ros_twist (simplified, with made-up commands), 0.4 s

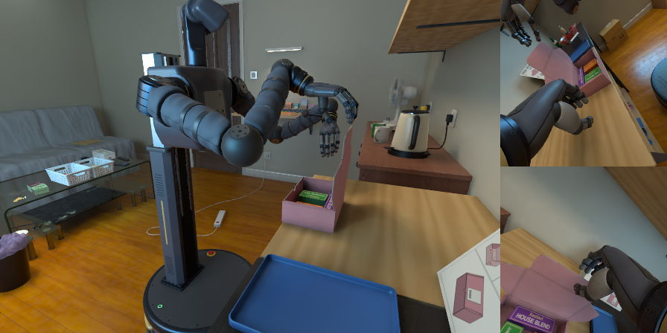R 553 -22 1048, 41 0 -91, 91 -1 41, 31, tips 15 24 124, 21 70 126, 4 69 125, -13 70 121, -28 73 109. L 475 240 882, 11 -16 -98, -11 98 -17, 28, tips 15 -25 124, 21 -69 125, 4 -68 125, -12 -69 121, -27 -71 109. Base. Camera 631 -799 1154, -41 86 -31, 91 43 -1

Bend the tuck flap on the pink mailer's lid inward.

right_twist: {linear: {x: 0.019, y: 0.000, z: -0.038}, angular: {x: 0.00, y: 0.00, z: 0.00}}
right_gripper: {position: 0.031}
right_thumb: {thumb_x: 0.000, thumb_y: 0.000, thumb_z: 0.000}
right_index: {index_x: 0.000, index_y: 0.000, index_z: 0.000}
right_middle: {middle_x: 0.000, middle_y: 0.000, middle_z: 0.000}
right_ring: {ring_x: 0.000, ring_y: 0.000, ring_z: 0.000}
right_little: {little_x: 0.000, little_y: 0.000, little_z: 0.000}
left_twist: {linear: {x: 0.000, y: 0.000, z: 0.000}, angular: {x: 0.00, y: 0.00, z: 0.00}}
left_gripper: {position: 0.028}
left_thumb: {thumb_x: 0.000, thumb_y: 0.000, thumb_z: 0.000}
left_index: {index_x: 0.000, index_y: 0.000, index_z: 0.000}
left_middle: {middle_x: 0.000, middle_y: 0.000, middle_z: 0.000}
left_ring: {ring_x: 0.000, ring_y: 0.000, ring_z: 0.000}
left_little: {little_x: 0.000, little_y: 0.000, little_z: 0.000}
cmd_vel: {linear: {x: 0.000, y: 0.000}, angular: {z: 0.000}}
